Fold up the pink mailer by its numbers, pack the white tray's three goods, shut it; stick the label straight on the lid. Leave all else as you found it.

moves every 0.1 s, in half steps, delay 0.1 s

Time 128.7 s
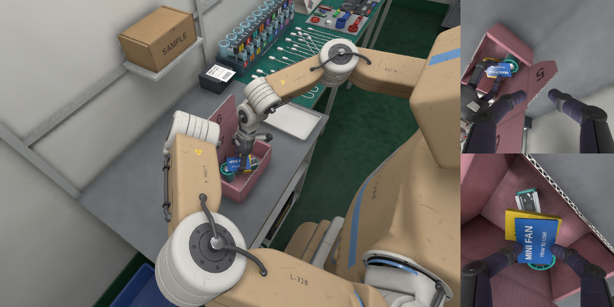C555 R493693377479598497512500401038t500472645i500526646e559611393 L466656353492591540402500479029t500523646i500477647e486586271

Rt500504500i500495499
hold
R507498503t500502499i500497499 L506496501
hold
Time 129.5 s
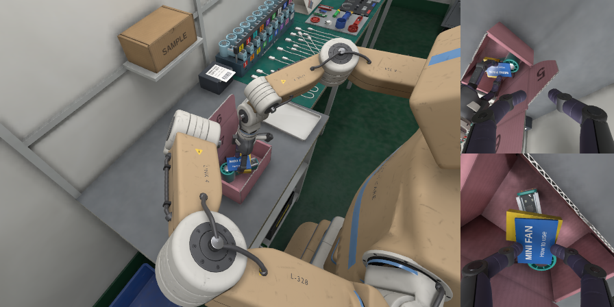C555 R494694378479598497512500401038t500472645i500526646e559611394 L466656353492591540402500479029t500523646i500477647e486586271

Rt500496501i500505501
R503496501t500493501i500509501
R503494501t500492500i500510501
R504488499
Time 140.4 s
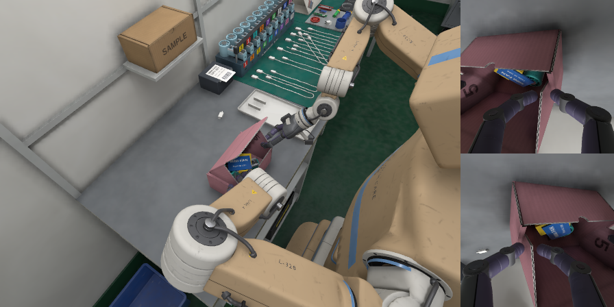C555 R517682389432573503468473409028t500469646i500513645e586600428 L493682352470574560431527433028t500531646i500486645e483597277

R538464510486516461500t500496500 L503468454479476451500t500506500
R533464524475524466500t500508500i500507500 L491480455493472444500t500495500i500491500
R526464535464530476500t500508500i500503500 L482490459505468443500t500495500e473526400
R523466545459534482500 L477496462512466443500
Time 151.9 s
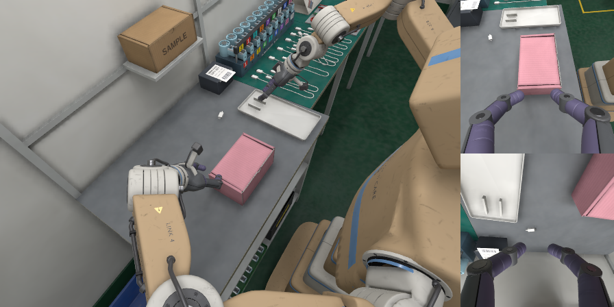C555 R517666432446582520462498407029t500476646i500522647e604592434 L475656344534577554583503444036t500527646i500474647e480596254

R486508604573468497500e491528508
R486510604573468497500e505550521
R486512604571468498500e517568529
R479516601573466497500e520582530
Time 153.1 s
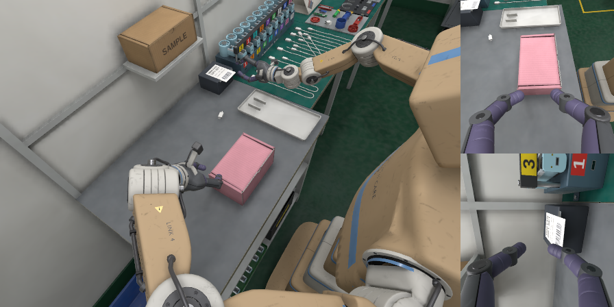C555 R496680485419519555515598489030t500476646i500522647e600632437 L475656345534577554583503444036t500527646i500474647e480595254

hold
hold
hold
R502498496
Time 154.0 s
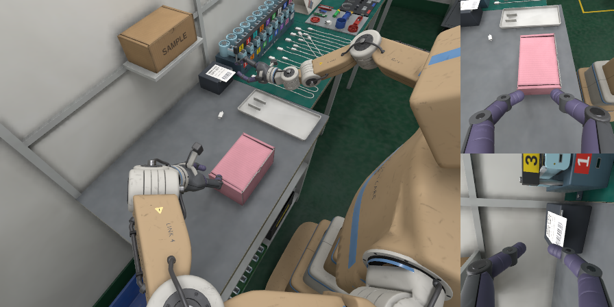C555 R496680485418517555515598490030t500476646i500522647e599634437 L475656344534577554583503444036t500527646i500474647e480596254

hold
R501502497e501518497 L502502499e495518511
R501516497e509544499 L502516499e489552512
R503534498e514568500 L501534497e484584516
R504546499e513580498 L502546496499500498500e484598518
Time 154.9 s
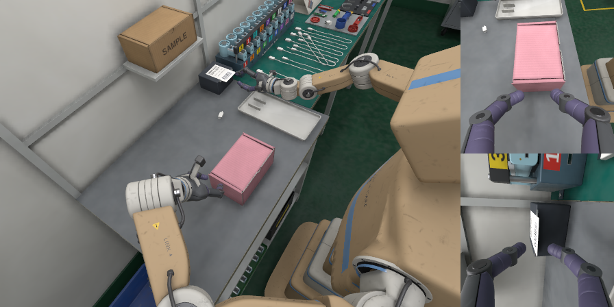C555 R496694485418518555515598490030t500476646i500522647e604654437 L475670344535577554583502444036t500527646i500474647e476620257

Re502528496 Le499530520
hold
L503496498
hold
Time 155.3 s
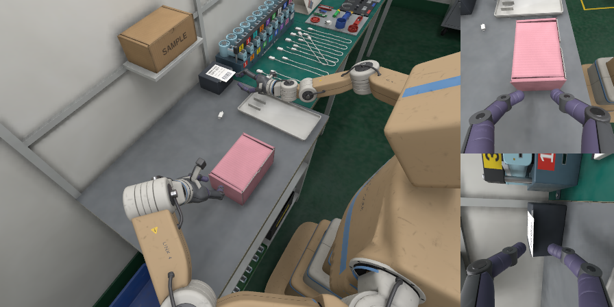C555 R496695485418518555515598490030t500476646i500522647e606661437 L475671344535577554583502444036t500527646i500474647e475629260

hold
R477496513t500505500i500495500
R456496528
R456496528t500505500i500494500
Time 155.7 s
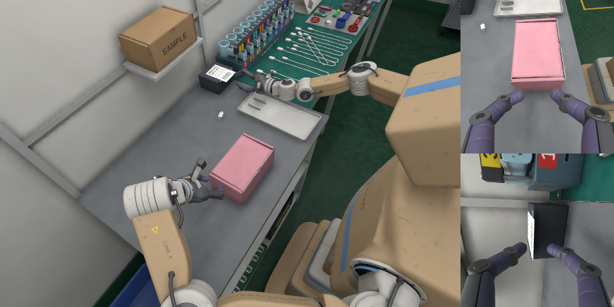C555 R493695487418517554514599490025t500479646i500520647e604661436 L475671344535577554583502444036t500527646i500474647e476628260

R467494520t500505500i500494500
R481494511t500505500i500494500
R492494506t500505500i500494500
R498496501t500505500i500494500
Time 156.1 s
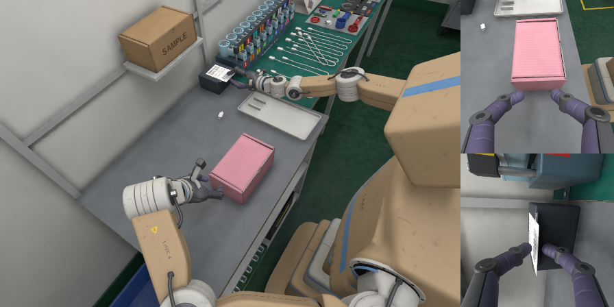C555 R486695491418517554514598490013t500484646i500514647e592662431 L475671344535577554583502444036t500527646i500474647e475628260

Rt500505500i500494500
Rt500505500i500494500
Rt500505500i500495500
Rt500501499i500498499
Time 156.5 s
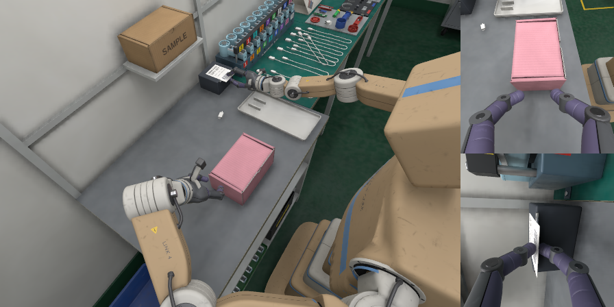C555 R485695491418517555514598490000t500491646i500507647e591662430 L475671344535577554583502444036t500527646i500474647e476628260

Rt500504497i500493496
Rt500509495i500486492
Rt500513494i500482490
hold
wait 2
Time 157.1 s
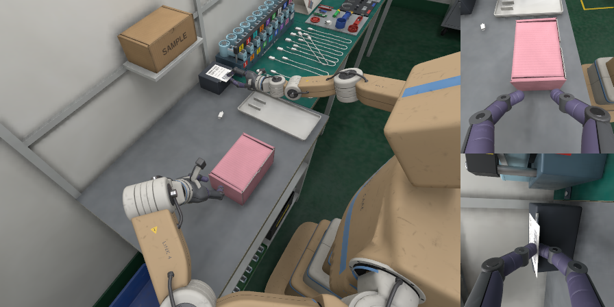C555 R485695492418517555514598490000t500493645i500505646e591662430 L475671344535577554583502444036t500527646i500474647e476628260

hold
R507492496
R507486496
R510478493502500503500
R515470490504500507500
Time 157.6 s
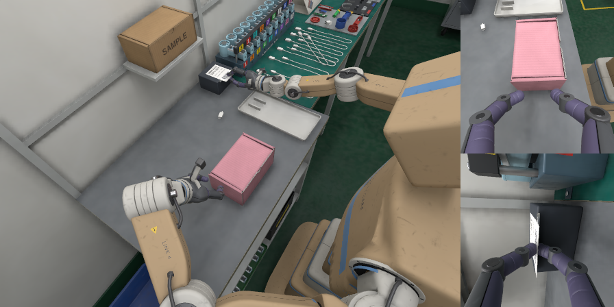C555 R485694492418518555515598490000t500493645i500505646e591661430 L475671344535577554583502444036t500527646i500474647e475628260

R523458484506500508500
R528448481504500507500
R540444473503500505500
R550444463502498503500
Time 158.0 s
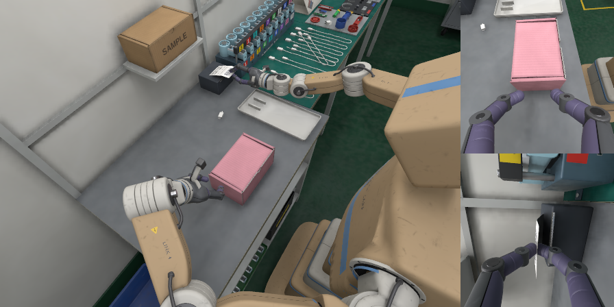C555 R489687489418512555510599493000t500493645i500504646e599659435 L475671344535577554582502443036t500527646i500474647e476628260

R556448450501492502500
R554450437501484497500
R546456422501470494500
R539458411503460493500
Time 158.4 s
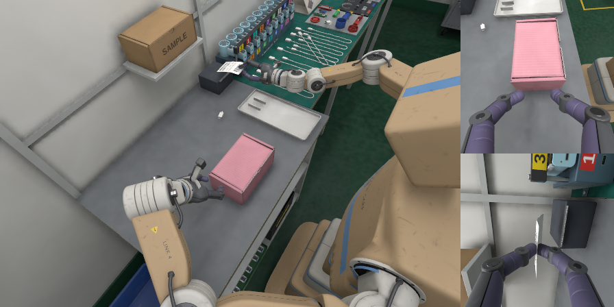C555 R500676479415512551510599495000t500493645i500504646e616653442 L475671344535577554582502443036t500527646i500474647e476628260

R534462407503454491500
R531462407502452489500
R530464402500452490500
R529464400500452490500
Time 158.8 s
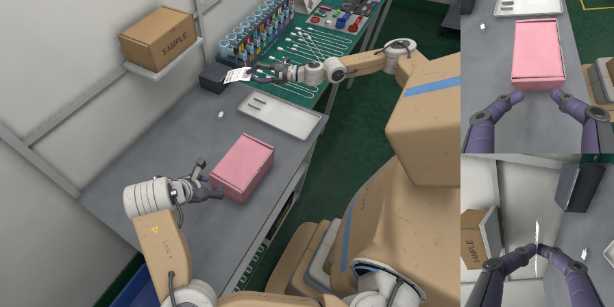C555 R507669460404517524517598501000t500493645i500504646e631645444 L475671344535577554582502443036t500527646i500474647e476628260

R524470399500450490500
R516476399502450489500
R506484399502450489500e485480503
R497492400500450490500e465480505
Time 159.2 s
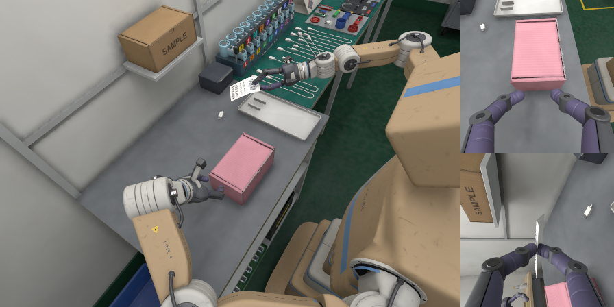C555 R512663438403524491523597509000t500493645i500504646e637640444 L475671344535577554582502443036t500527646i500474647e476628260

R489500401500452490500i500484492
R481506401502454492500
R478512406502456492500
R475516406503456491500
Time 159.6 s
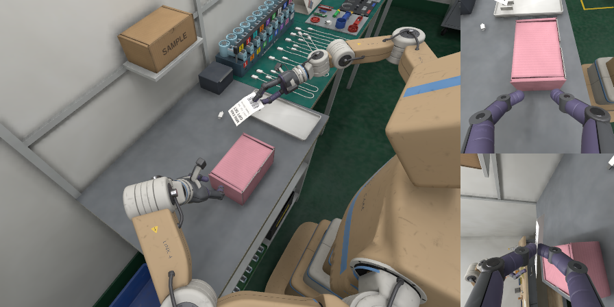C555 R510664417414530460525595518000t500493645i500504646e629637445 L475671344535577554582502444036t500527646i500474647e476628260

R475516406503456491500
R475514406502456492500
R475514406500458490500
R475514413502462492500
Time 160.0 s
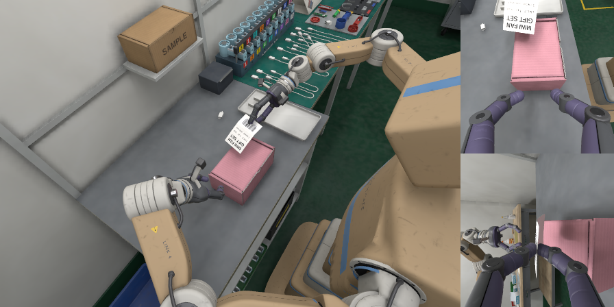C555 R505668396433536435523593527000t500493645i500505646e611636443 L475671344535577554583502444036t500527646i500474647e476628260

R485508442501474494500
hold
hold
hold
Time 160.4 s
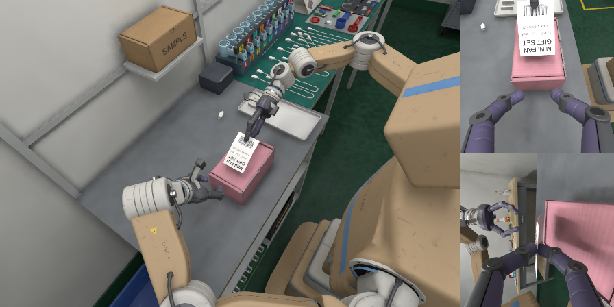C555 R502670384448539424522592532000t500493645i500505646e598635439 L475671344535577554582502444036t500527646i500474647e476628260

hold
hold
R500498500
hold
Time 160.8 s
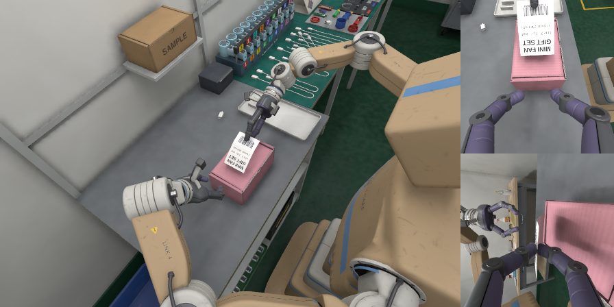C555 R502670384448539424522592532000t500493645i500505646e598635439 L475671344535577554583502444036t500527646i500474647e476628260

hold
hold
R502512499507500496500 L519504524
R502526499513500491500 L535512549e502498532
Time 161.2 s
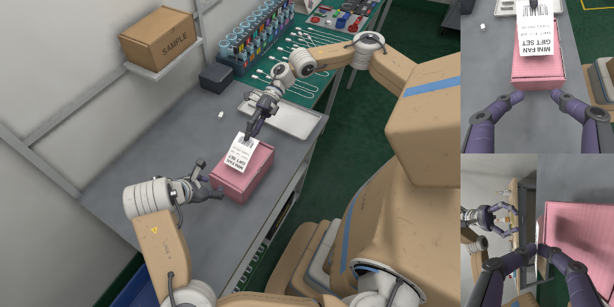C555 R502670384448539424522592532000t500493645i500505646e598635439 L475671345535577554583502444036t500527646i500474647e476628260

R502532499517500489500 L543514560e504494538
R503528501517500489500 L545512559e505500543
R504524502517500489500 L544512557e507506546
R506520501520500487500e475468488 L543516556
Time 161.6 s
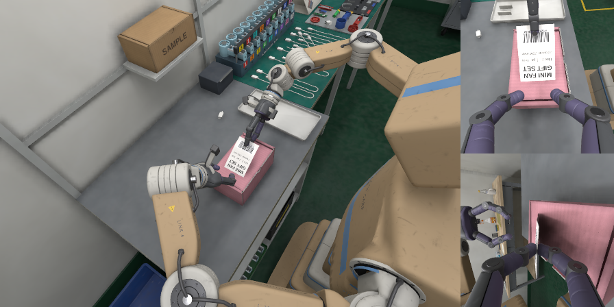C555 R502678385452552429529586542000t500493645i500505646e595632437 L484675357535577554582502443036t500527646i500474647e476628267

R504516499522500485500 L539516553
R503514501524500486500 L534516547
R502516499524500486500 L528520537
R501510497520500487500 L523520530
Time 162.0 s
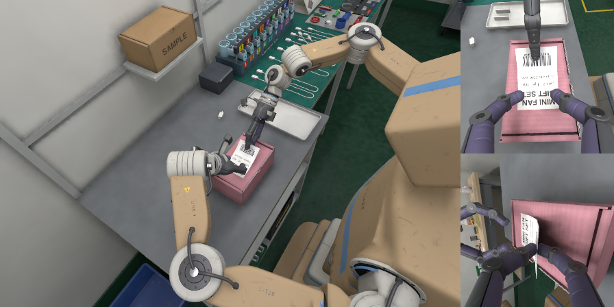C555 R502682385458567438537574555000t500493645i500505646e590626434 L491679369535577554582502443036t500527646i500474647e478630277

R501506497517500489500 L521520524
R502504496513500491500 L518520519
L513520513
R503498498503500498500 L506522505
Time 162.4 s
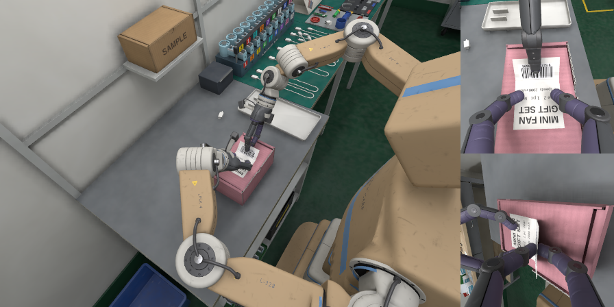C555 R502684385464576446543565563000t500493645i500505646e585621430 L495684374535577554582502443036t500527646i500474647e480633282

L503518501
L503512498
L503510498
L503512498
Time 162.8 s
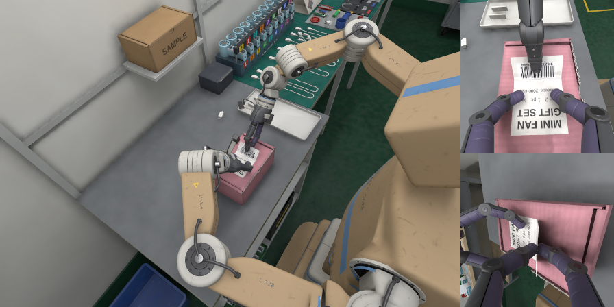C555 R502685385464577447543564563000t500493645i500505646e585620429 L495687375535576555582503444036t500527646i500474646e480635282

L503512498
hold
hold
Rt500506497i500492496
R504492502t500501500i500499500 Lt500498499i500502500
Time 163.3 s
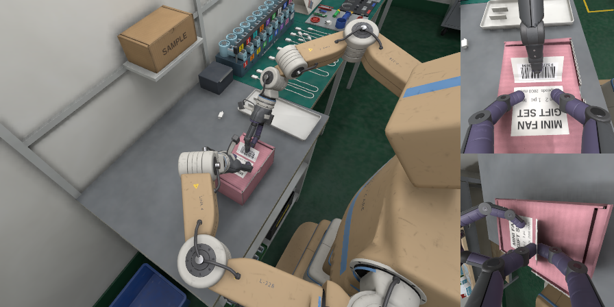C555 R503685385464577447543564563000t500493645i500505646e584620429 L495687375535576555582503443036t500527646i500475646e480636282

R505492504t500498500i500502500 Lt500494499i500507499
Rt500496500i500504500 Lt500491498i500512498
R505494504t500492500i500508499 Lt500490498i500514497
R506492505i500508499 L504510495t500493498i500510498
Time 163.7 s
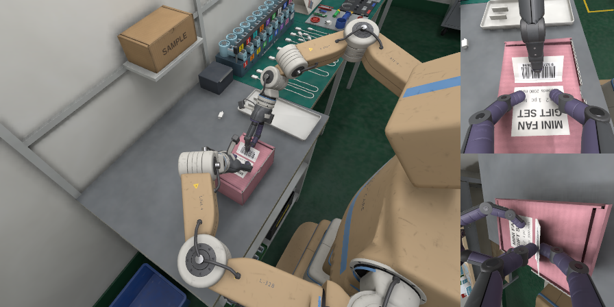C555 R503685385464577447543564563001t500491645i500509647e585620429 L495688375535576555582503443029t500524645i500478645e480636282

R507492507i500506498 Lt500497500i500501500
R510492510 Lt500507502i500487503
R512492514 Lt500509503
R512492518i500501498 Lt500510503i500488503
